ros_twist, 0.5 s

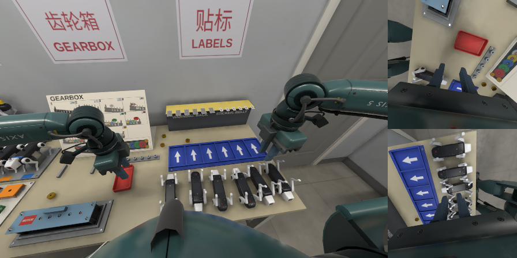R 331 -272 202, -1 0 -100, -100 -8 1, 21. L 375 187 139, 1 -4 -100, 99 14 0, 37. Base. Head -8 42. Camera 112 -12 533, 74 -10 -67, -14 -99 0

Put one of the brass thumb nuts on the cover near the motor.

right_twist: {linear: {x: 0.000, y: 0.000, z: 0.000}, angular: {x: 0.00, y: 0.00, z: 0.00}}
right_gripper: {position: 0.021}
left_twist: {linear: {x: 0.160, y: -0.114, z: -0.052}, angular: {x: -0.38, y: -0.20, z: 1.17}}
left_gripper: {position: 0.037}
cmd_vel: {linear: {x: 0.000, y: 0.000}, angular: {z: 0.000}}
head: {pan: 0.00, tilt: 0.00}
